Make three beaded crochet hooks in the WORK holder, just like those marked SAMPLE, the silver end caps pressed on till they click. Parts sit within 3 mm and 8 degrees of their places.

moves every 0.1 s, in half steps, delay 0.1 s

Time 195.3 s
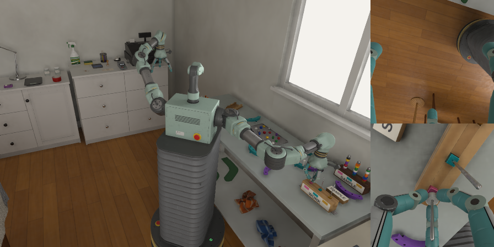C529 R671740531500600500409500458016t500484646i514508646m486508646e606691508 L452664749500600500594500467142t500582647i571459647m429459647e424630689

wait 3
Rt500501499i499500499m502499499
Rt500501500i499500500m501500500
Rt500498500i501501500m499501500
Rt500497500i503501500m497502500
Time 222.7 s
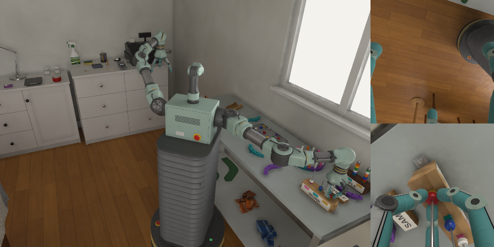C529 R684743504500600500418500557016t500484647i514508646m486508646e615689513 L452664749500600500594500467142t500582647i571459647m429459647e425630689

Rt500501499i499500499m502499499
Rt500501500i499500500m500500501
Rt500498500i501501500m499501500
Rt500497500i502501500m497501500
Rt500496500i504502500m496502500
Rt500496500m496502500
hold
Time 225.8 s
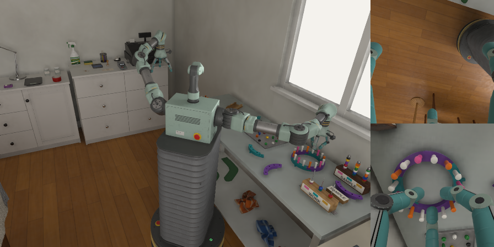C529 R696727590500600500402500521027t500478647i519510647m481511647e643680543 L452664749500600500594500467142t500582647i571459647m429459647e424630689

R475516628500480500500
R468516626501480498500
R461518624502480499500
R454518622502480499500
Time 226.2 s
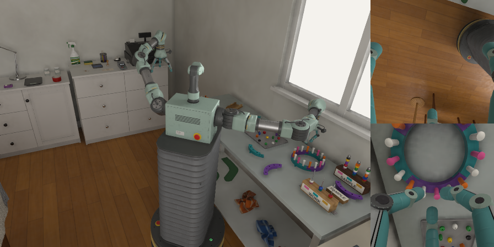C529 R692730613500600500400500509027t500478647i519510647m481511647e649682556 L453664749500600500594500467142t500582647i571459647m429459647e424630689

R447518620500480500500
R443520619500480500500
R441520617500478500500
R440524615502476499500
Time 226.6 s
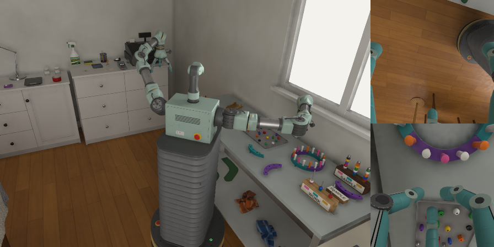C529 R683734635500600500400500496027t500478647i519510647m481511647e653682570 L452664749500600500594500467142t500582647i571459647m429459647e424630689

R439530614502474499500
R444540608502478499500
R451552596500484500500
R463556573e499516567
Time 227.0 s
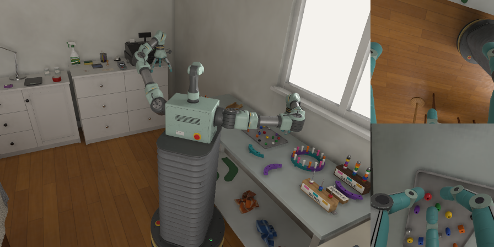C529 R673741655500600500402500482027t500478647i519510647m481511647e655685585 L452664749500600500594500467142t500582647i571459647m429459647e424630689

R476552545e497516547
R487536520
hold
R498506499
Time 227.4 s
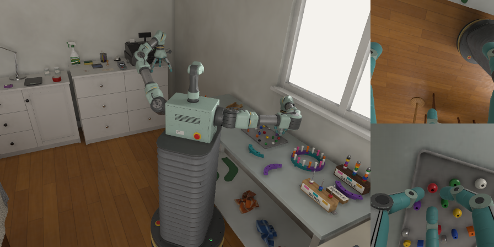C529 R669749663500600500402500480027t500478647i519510647m481511647e654687594 L452664749500600500594500467142t500582647i571459647m429459647e423629689

hold
hold
hold
R498508499
R496520499
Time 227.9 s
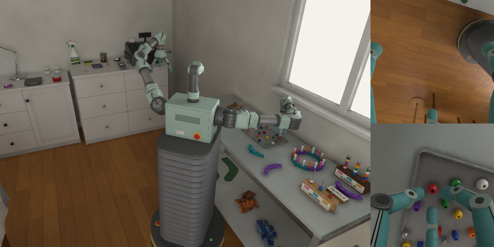C529 R669750663500600500402500480027t500478647i519510647m481511647e654688594 L452664749500600500594500467142t500582647i571459647m429459647e423629689

R496532501
R496536501502500499500
R498532501
R498524499
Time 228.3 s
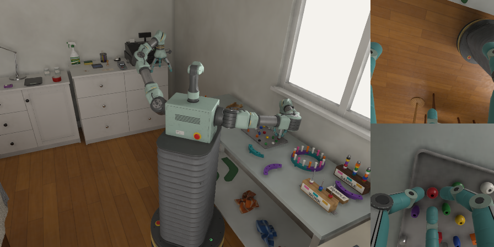C529 R669755663500600500402500480027t500478647i519510647m481511647e654690594 L452664749500600500594500467142t500582647i571459647m429459647e423629689

hold
hold
hold
hold
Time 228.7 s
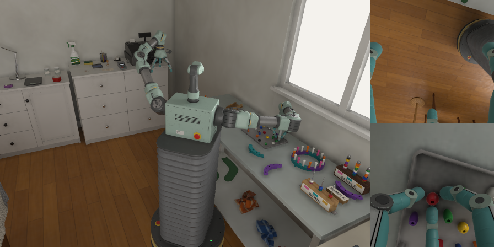C529 R669758663500600501402500480027t500478647i519510647m481511647e654691594 L452664749500600500594500467142t500582647i571459647m429459647e423629689

R499498498t500505500i496498500m505497500
hold
Rt500505500i495498500m505497500
Rt500505500i495498500m505497500
Rt500505500i495497500m505497500
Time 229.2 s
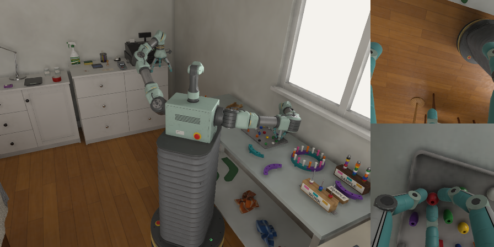C529 R669759663500600501402500480017t500484647i515509647m486508647e654691594 L452664749500600500594500467142t500582647i571459647m429459647e423629689

Rt500501499i498499499m502499499
Rt500503498i495497497m505497497
hold
R498488499m505498497
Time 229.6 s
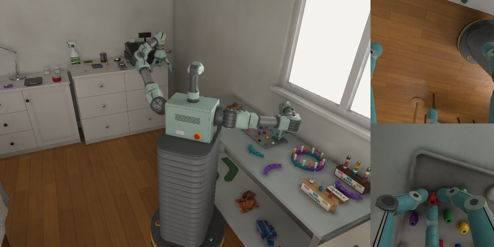C529 R669759663500600500402500480015t500485647i514508647m487507647e654691594 L452664749500600500594500467142t500582647i571459647m429459647e423629689

R498470499i496498498
R502444491
R507418481
R519406459500498500500
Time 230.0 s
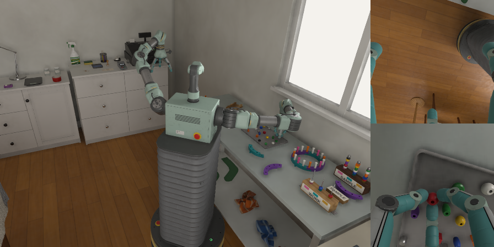C529 R669753663500600501402500480015t500485647i514508647m487507647e654690594 L452664749500600500594500467142t500582647i571459647m429459647e423629689

R530410433
R543424410500496500500
R549440396500494500500
R551452389498492501500
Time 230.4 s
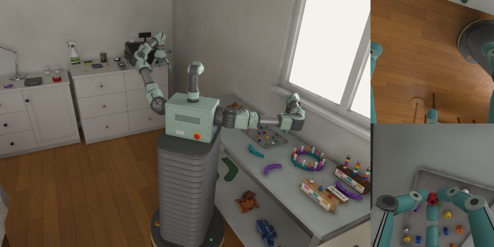C529 R676737649500600501403501477015t500485647i514508647m487507647e654683581 L452664749500600500594500467142t500582647i571459647m429459647e423629689

R552462387498492501500
R549466383500492500500
R544470381500492500500
R535470377500492500500
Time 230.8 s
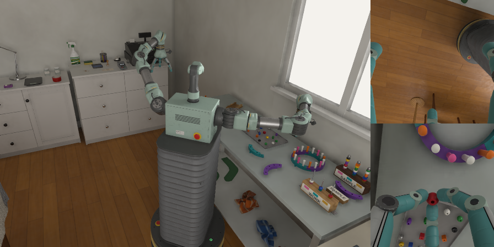C529 R685731628500600501404500473015t500485647i514508647m487507647e652681566 L452664749500600500594500467142t500582647i571459647m429459647e423629689

R526470376e478502423
R517470372500494500500e475506420
R509472372500494500500e469506422
R500472371500492500500e462502419
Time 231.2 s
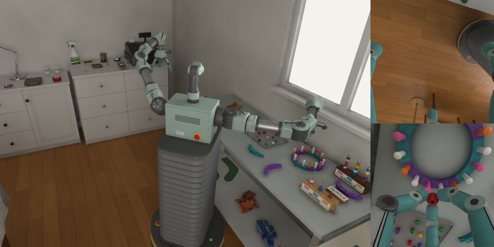C529 R689727609500600501405500469015t500485647i514508647m487507647e648681555 L452664749500600500594500467142t500582647i571459647m429459647e424630689

R492474371498494499500m503498499e458494421
R483474372498494499500e454492420
R476474374498494501500e447490420
R470474375500494500500
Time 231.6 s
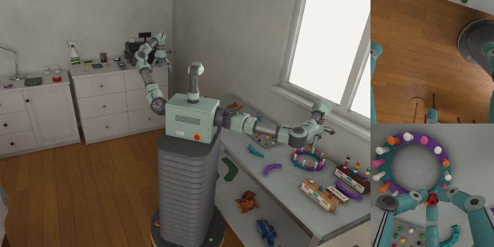C529 R688722584500600500406500465015t500485647i514508647m487507647e638681536 L452664749500600500594500467142t500582647i571459647m429459647e424630689

R465476375500494500500
R462476376500494500500
R462476376498494501500e432482432
R460478376498494501500
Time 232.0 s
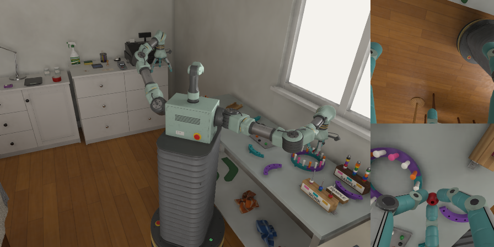C529 R682719562500600501408500462015t500485647i514508647m487507647e626678522 L452664749500600500594500467142t500582647i571459647m429459647e424630689

R460480376500494500500
R460484378500494500500
R462492384e435486455
R468502403498496501500e444496464
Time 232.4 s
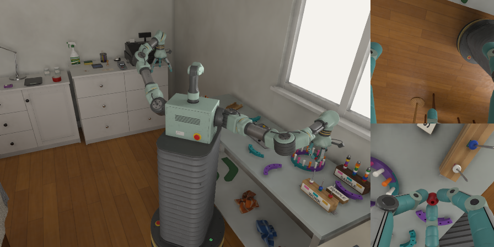C529 R676716543500600500409500459015t500485647i514508647m487507647e616675514 L452664749500600500594500467142t500582647i571459647m429459647e424630689

R478510431e464506477
R486514460
R494508481500500500500
hold
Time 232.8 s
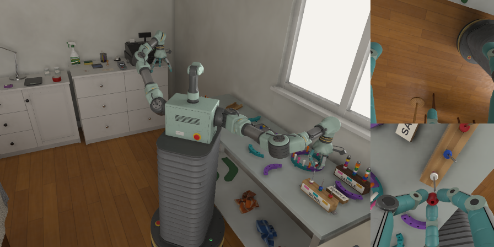C529 R672718531500600500410500457015t500485647i514508647m487507647e608675509 L452664749500600500594500467142t500582647i571459647m429459647e424630690

hold
hold
R494504500
R492512500i496497498m505498498
R492516500
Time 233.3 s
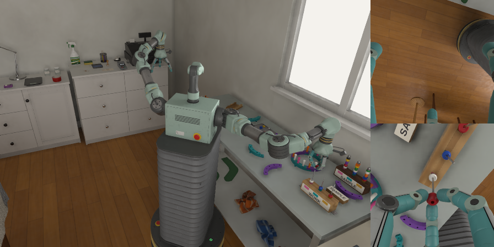C529 R672719531500600500410500457015t500485647i514508647m487507647e608676509 L452664749500600500594500467142t500582647i571459647m429459647e424630690

R494516502
R494516502
R494514502
hold
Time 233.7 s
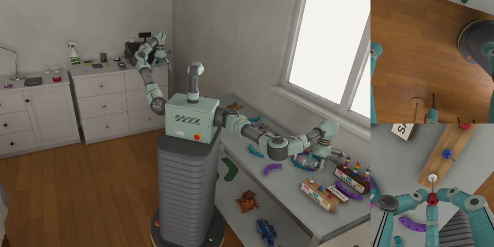C529 R671722531500600500410500457015t500485647i514508647m487507647e607678508 L452664749500600500594500467142t500582647i571459647m429459647e424630690

hold
R498500499
hold
R498498499
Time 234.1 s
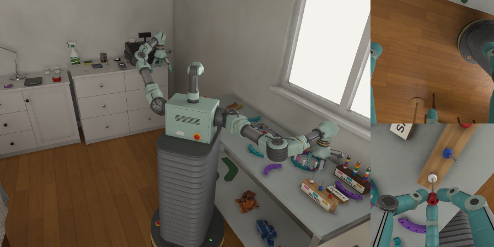C529 R671723531500600500409500457015t500485647i514508647m487507647e606679508 L452664749500600500594500467142t500582647i571459647m429459647e424630690

R498500499
R498516499
R499536498
R499560498
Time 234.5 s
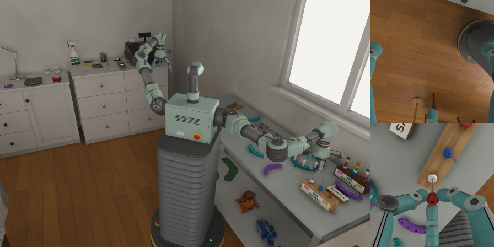C529 R671724532500600500410500457015t500485647i514508647m487507647e606680508 L452664749500600500594500467142t500582647i571459647m429459647e424630690

R499574498e496556499
R499568498e501554502
R499550498
R498526499
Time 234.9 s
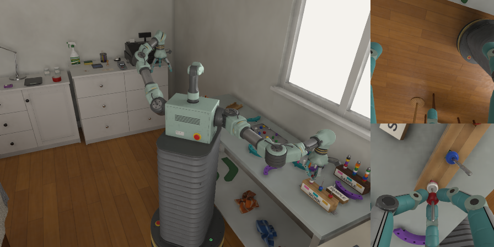C529 R671736531500600500410500457015t500485647i514508647m487507647e606688508 L452664749500600500594500467142t500582647i571459647m429459647e424630689

hold
R498500499
hold
hold
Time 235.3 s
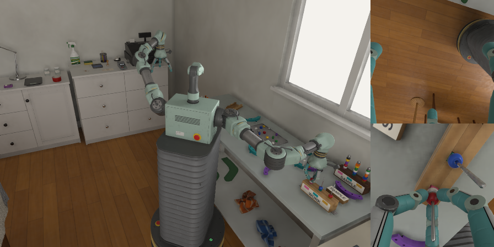C529 R671740531500600500409500457015t500485647i514508647m487507647e606691508 L452664749500600500594500467142t500582647i571459647m429459647e425630689

Rt500502499i497499499m502499499
Rt500499500i499500500m501500500
Rt500498500i501501500m499501500
Rt500497500i503501500m497501500
Rt500496500i504502500m496502500
Rt500496500i504502500m495503500
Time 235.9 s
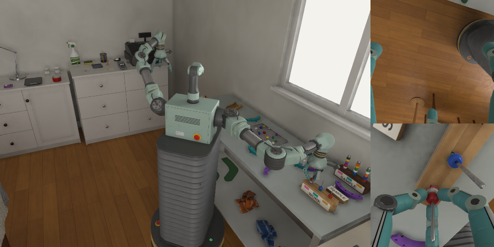C529 R671740531500600500409500457018t500483647i515508647m486508647e606691508 L452664749500600500594500467142t500582647i571459647m429459647e425630689

hold
Ri501501500
hold
hold
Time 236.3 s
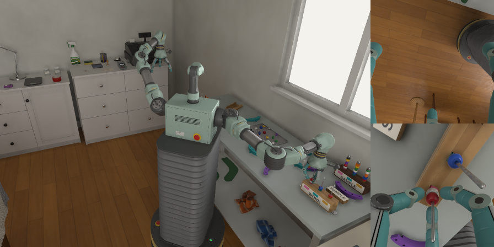C529 R671740531500600500409500457027t500479647i519510647m481511647e606691508 L452664749500600500594500467142t500582647i571459647m429459647e425630689

R498488499
R498470499
R498442499
R498414501
R500398513e510436505
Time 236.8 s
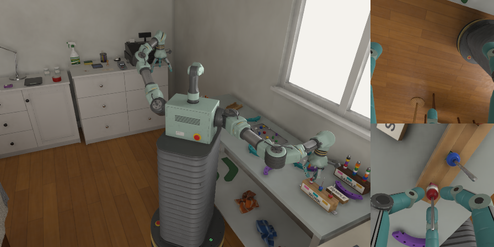C529 R671734531500600500409500457027t500479647i519511647m481511647e606685507 L452664749500600500594500467142t500582647i571459647m429459647e425630689

R501400537e523440514
R504422570e538458524
R508456600500494500500e551478533
R510484620500490500500e562500540
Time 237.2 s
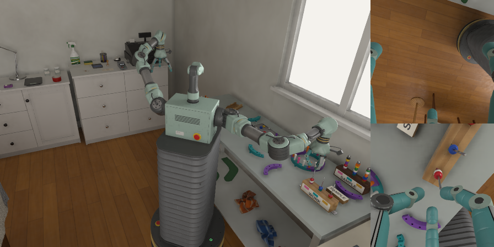C529 R671719537500600500409500458027t500479647i519511647m481511647e609677509 L452664749500600500594500467142t500582647i571459647m429459647e424630690

R510500628500490500500e568512547
R508506629502490499500e572516554
R508512629502490499500e571520558
R508514629502490499500e574516568
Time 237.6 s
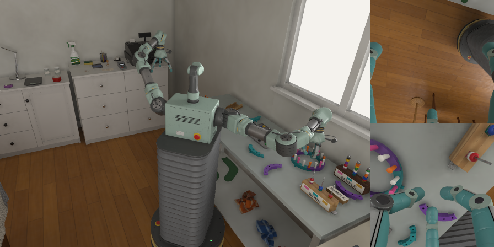C529 R674718559500600500412500452027t500479647i519511647m481511647e620678517 L453664749500600500594500467142t500582647i571459647m429459647e424630689

R508514629500492500500e573518572
R507514629500492500500
R504512628500492500500
R500514627502490499500
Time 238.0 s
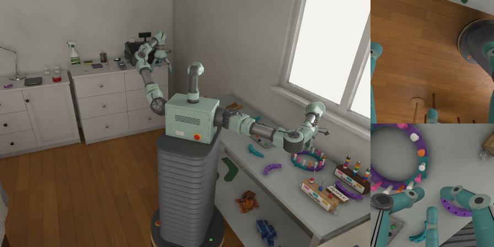C529 R675721582500600500415500448027t500479647i519511647m481511647e633681529 L452664749500600500594500467142t500582647i571459647m429459647e424630689

R496514628502490499500
R490514628502490499500
R485514627500492500500
R481516626500490500500
